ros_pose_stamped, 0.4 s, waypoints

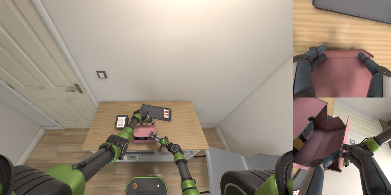R 468 -49 168, 57 82 1, -35 23 91, 0, tips 0 -7 144, 12 9 147, -12 6 145. L 609 -13 87, 18 1 -98, -12 -99 -3, 81, tips 0 50 145, 12 -49 147, -12 -49 147. Base. Camera 111 -1 1032, 67 -1 -74, -1 -100 0
right_pose: {position: {x: 0.4676, y: -0.0489, z: 0.1682}, orientation: {x: 0.059, y: 0.700, z: 0.618, w: 0.352}}
right_gripper: {position: 0.0000}
right_thumb: {thumb_x: 0.0000, thumb_y: -0.0068, thumb_z: 0.1441}
right_index: {index_x: 0.0115, index_y: 0.0088, index_z: 0.1466}
right_middle: {middle_x: -0.0115, middle_y: 0.0060, middle_z: 0.1446}
left_pose: {position: {x: 0.6090, y: -0.0127, z: 0.0871}, orientation: {x: -0.994, y: 0.060, z: -0.088, w: 0.011}}
left_gripper: {position: 0.0812}
left_thumb: {thumb_x: 0.0000, thumb_y: 0.0497, thumb_z: 0.1451}
left_index: {index_x: 0.0115, index_y: -0.0485, index_z: 0.1468}
left_middle: {middle_x: -0.0115, middle_y: -0.0486, middle_z: 0.1466}
base: {forward: 0.0000, left: 0.0000, turn_left: 0.000}

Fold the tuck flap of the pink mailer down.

right_pose: {position: {x: 0.4744, y: -0.0502, z: 0.1574}, orientation: {x: 0.049, y: 0.668, z: 0.592, w: 0.449}}
right_thumb: {thumb_x: 0.0000, thumb_y: 0.0188, thumb_z: 0.1276}
right_index: {index_x: 0.0115, index_y: -0.0186, index_z: 0.1317}
right_middle: {middle_x: -0.0115, middle_y: -0.0105, middle_z: 0.1371}
left_pose: {position: {x: 0.6071, y: -0.0129, z: 0.0854}, orientation: {x: -0.994, y: 0.064, z: -0.087, w: 0.011}}
left_gripper: {position: 0.0831}
left_thumb: {thumb_x: 0.0000, thumb_y: 0.0520, thumb_z: 0.1450}
left_index: {index_x: 0.0115, index_y: -0.0482, index_z: 0.1469}
left_middle: {middle_x: -0.0115, middle_y: -0.0490, middle_z: 0.1473}
base: {forward: -0.0001, left: -0.0001, turn_left: 0.000}
